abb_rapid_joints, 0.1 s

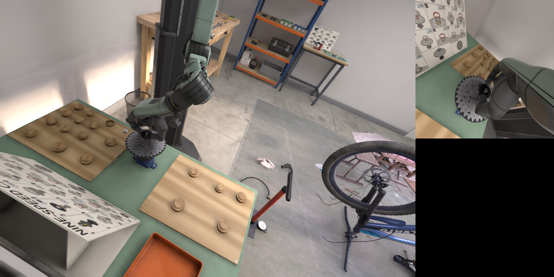R joints 26 15 90 -39 -112 94, 440 -313 146, -1 0 -100, -68 -73 0, 20, tips 23 29 129, 23 82 131, 8 54 76, -13 52 68. Torso joints 820. Base. Camera 900 -448 637, -56 48 -68, 43 87 26
MoveAbsJ [25.9,14.7,90.1,-38.6,-112.3,94.5], vmax, fine, tool0;
g_MoveTo 19.6;
Set_thumb [22.8,29.5,129.2];
Set_index [22.8,82.2,130.8];
Set_middle [8.2,54.1,76.1];
Set_ring [-13.5,52.1,67.7];
Set_torso [820.2];
Set_base [0.0,0.0,0.0];

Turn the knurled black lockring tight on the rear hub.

MoveAbsJ [25.9,14.6,90.2,-38.4,-112.3,94.3], vmax, fine, tool0;
g_MoveTo 21.2;
Set_thumb [22.5,28.0,129.2];
Set_index [22.7,83.1,130.7];
Set_middle [8.2,54.0,76.4];
Set_ring [-13.4,51.5,67.6];
Set_base [0.1,0.1,0.0];
